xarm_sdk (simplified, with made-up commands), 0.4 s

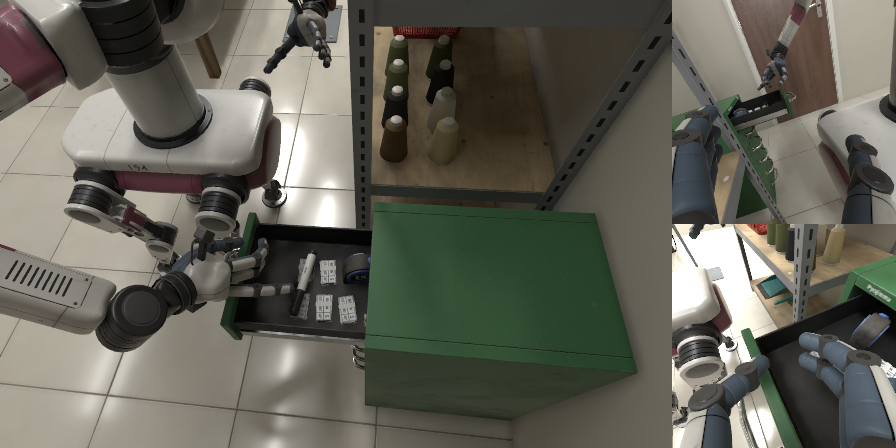R 327 -389 120, 36 76 -54, 91 -41 3, 30, tips 0 -25 145, 23 24 147, 0 23 147, -23 103 128. L 344 88 155, -12 -99 -7, -92 14 -37, 126, tips 0 76 145, 23 -74 147, 0 -74 147, -23 -74 147. Camera 560 -707 747, -11 52 -85, 99 11 -6
right.set_servo_cartesian([327.4, -389.0, 120.0, 177.3, -57.0, 67.9])
right.set_gripper_position(205)
right.move_thumb(0.0, -24.8, 145.1)
right.move_index(23.0, 24.5, 146.6)
right.move_middle(0.0, 23.3, 147.0)
right.move_ring(-23.0, 103.4, 128.1)
left.set_servo_cartesian([343.6, 87.6, 154.6, -100.8, -67.9, -177.1])
left.set_gripper_position(850)
left.move_thumb(0.0, 75.8, 144.9)
left.move_index(23.0, -74.1, 146.5)
left.move_middle(0.0, -74.1, 146.5)
left.move_ring(-23.0, -74.1, 146.5)

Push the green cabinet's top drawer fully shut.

right.set_servo_cartesian([256.7, -397.9, 117.5, 178.4, -58.0, 48.6])
right.set_gripper_position(201)
right.move_thumb(0.0, -24.4, 145.0)
right.move_index(23.0, 24.4, 146.7)
right.move_middle(0.0, 23.0, 147.0)
right.move_ring(-23.0, 103.0, 128.2)
left.set_servo_cartesian([343.7, 87.4, 154.5, -100.9, -67.9, -177.0])
